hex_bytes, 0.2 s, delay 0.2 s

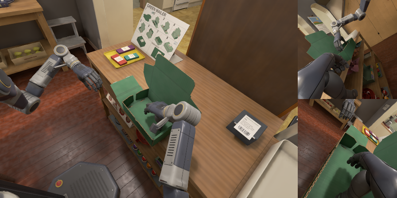R 61 569 337, -3 100 5, -58 -6 82, 88, tips 15 -5 124, 21 98 125, 4 98 125, -13 99 122, -28 99 105. L -264 581 529, 41 87 -29, -71 50 50, 61, tips 15 -9 124, 21 -85 125, 4 -85 125, -12 -85 122, -28 -87 109. Base. Camera 1485, 6 77 63, 100 -7 0

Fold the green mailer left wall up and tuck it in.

8087F88958008008001528008008008008008008008008008008008008008008008088007FB8008008005DB800800800800800800800800800800800800800800800800800800
